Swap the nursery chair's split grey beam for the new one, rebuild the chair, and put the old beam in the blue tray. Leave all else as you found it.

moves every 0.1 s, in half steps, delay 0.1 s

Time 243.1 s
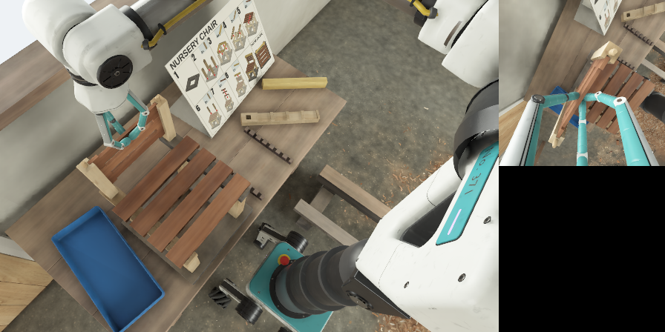C566 R447650330500600499580500439004t500489699i504505699m494505698e526569376

Rt500512496i489489494
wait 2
R502474496t500518493i483485491m514488493
R504448495t500520492i480483489m517486492
R504424495
R506416498m517486491
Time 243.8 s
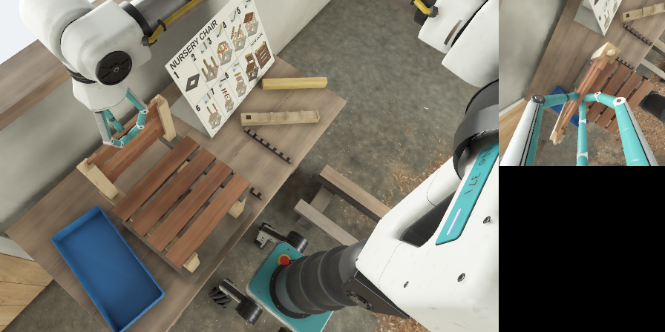C566 R447647329500600499580500439003t500489699i503504699m495504698e527568376

R521422505i481482488
R541440513
R572470525
R598500539e582496562
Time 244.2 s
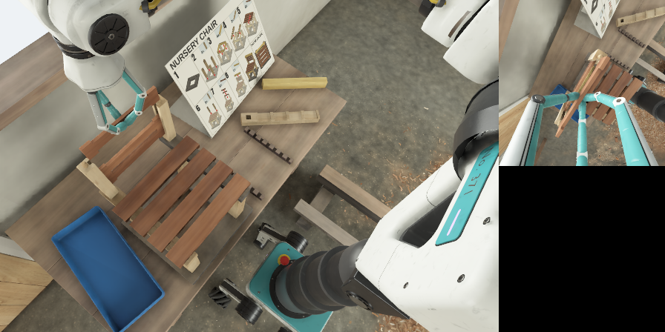C566 R450635330500600499580500439002t500489699i503504699m495504698e529562379

R614526547502500499500i482482489m516486491
R620544553
R620558553
R616566553i483481489
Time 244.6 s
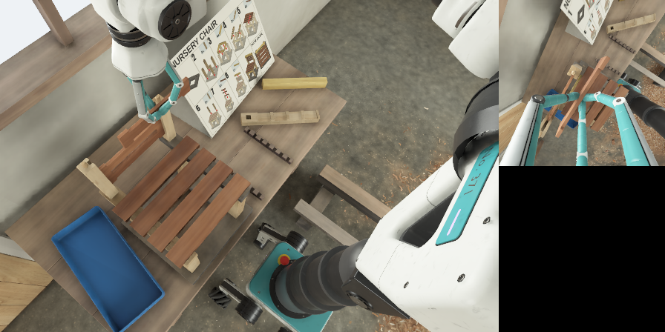C566 R467638338499600500580501439002t500489699i503504699m495504698e544563389

R611572557
R606578560
R597584561i483481489m515486492
R590592562
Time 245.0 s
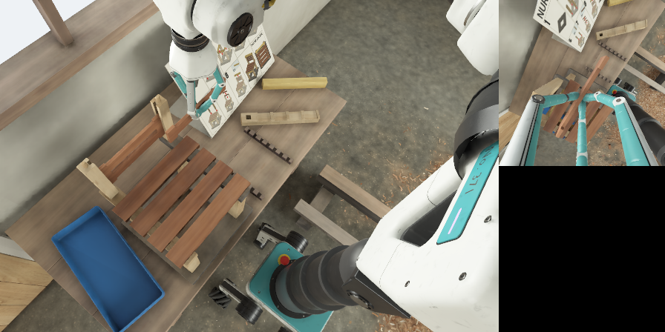C566 R486649348500600500580500439002t500488699i504503699m495504698e563569397

R581600560e601536515
R573608556e592536509
R565618547503500500500e578538504
R560624536i483480489m514486493
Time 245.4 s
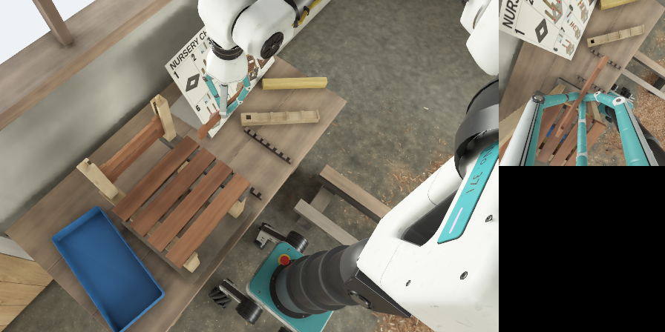C566 R500666359500600500580500439002t500488699i504503699m495503698e579575400

R556630524
R552634515
R547636504
R542638497
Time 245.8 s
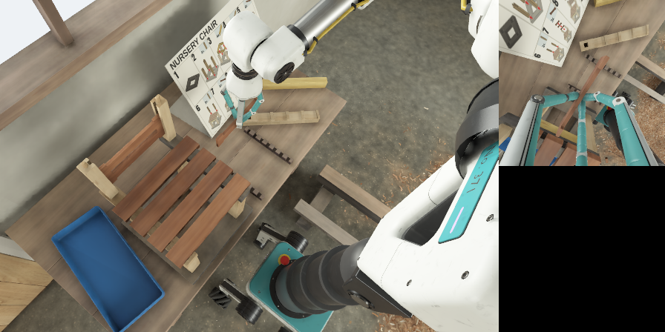C566 R509687364500600501580500439002t500488699i504503699m495503698e587584399

R537638494
R532638490i484480489m513487493
R525634490
R519622492e490556475
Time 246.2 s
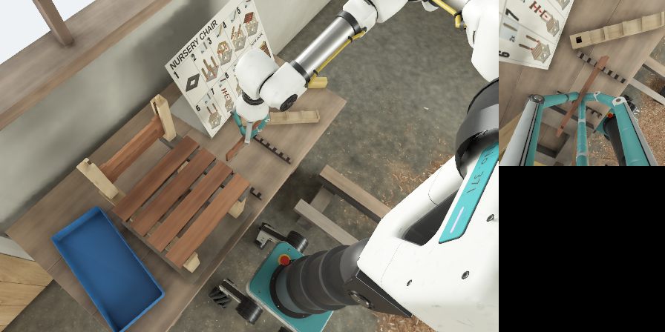C566 R516714364500600501580500439002t500488699i504503699m495503698e588597394

R510598493i479487489m520489490e488544479
R505570497e491532484
R500540497e496518491
R500516497501500502500
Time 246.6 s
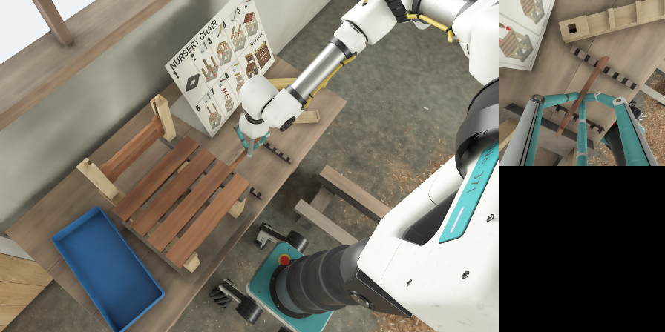C566 R518730363500600501580500439002t500489699i503504699m495504698e586604391

R500504497
hold
hold
hold
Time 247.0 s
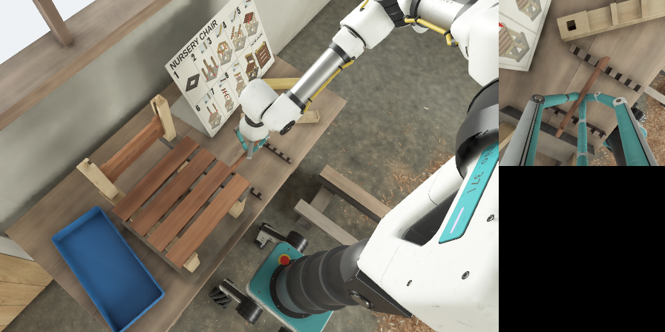C566 R518731363500600501580501439002t500489699i503504699m495504698e586604391

R500500497501500502500
R499504496500498503500i479485488
R499508496
R499510496500498503500
R499510496
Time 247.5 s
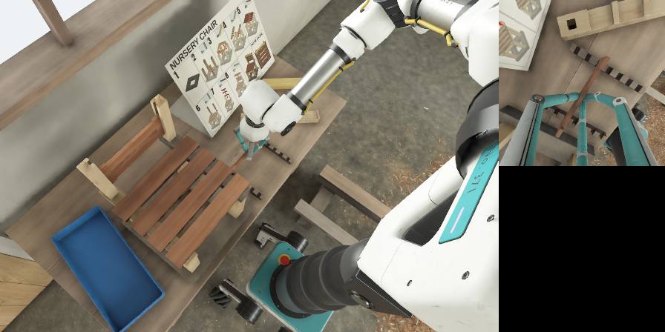C566 R517733363498600501580502440002t500489699i503504699m495504698e586605390

R500510497
R500510497
R500512497
R500512497
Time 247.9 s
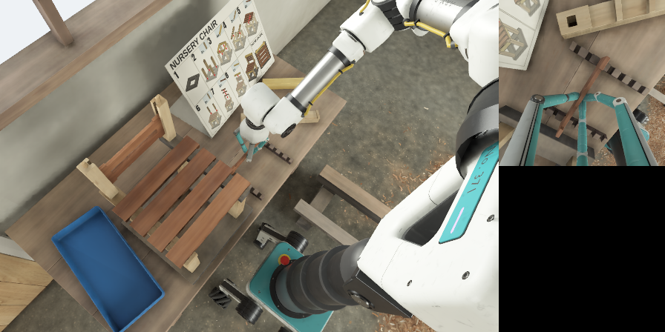C566 R517734362498600501580502440002t500489699i503504699m495504698e586606390

R500512497
Ri480484488
hold
hold
